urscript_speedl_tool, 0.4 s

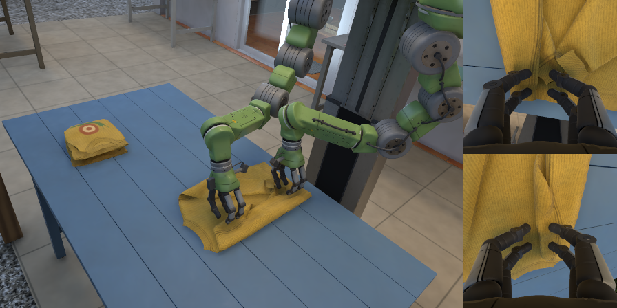R 64 743 732, 20 95 -24, 61 -31 -73, 28, tips 18 -22 146, 18 22 147, -18 22 147, -18 -22 146. L 264 744 882, 10 99 -12, -64 16 75, 27, tips 18 22 146, 18 -22 147, -18 -22 147, -18 22 147. Base. Camera 775, 6 58 81, 99 -10 0

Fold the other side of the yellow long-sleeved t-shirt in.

speedl(in_tool([0.002, -0.048, -0.028, 0.00, 0.00, 0.00]), a=5) # right
rq_move(200) # right
set_thumb([0.000, 0.000, 0.000]) # right
set_index([0.000, 0.000, 0.000]) # right
set_middle([0.000, 0.000, 0.000]) # right
set_ring([0.000, 0.000, 0.000]) # right
speedl(in_tool([-0.002, 0.043, -0.017, 0.00, 0.00, 0.00]), a=5) # left
rq_move(202) # left
set_thumb([0.000, 0.000, 0.001]) # left
set_index([0.000, 0.003, 0.000]) # left
set_middle([0.000, 0.003, 0.000]) # left
set_ring([0.000, -0.001, 0.000]) # left
set_base([0.000, 0.000, 0.000])
